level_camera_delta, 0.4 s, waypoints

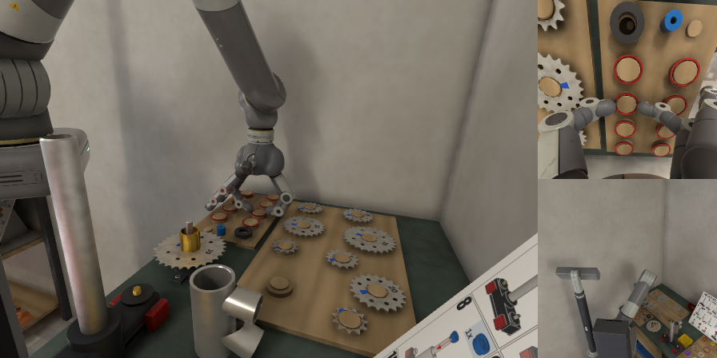R -14 299 649, 0 100 0, -95 0 32, 32, tips 0 -30 158, 30 119 162, 0 25 160, -30 119 162. Camera 320, 1 31 95, 100 -4 0

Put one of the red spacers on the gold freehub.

R499483497500502500485t500502499i500496503m500497499r500496503
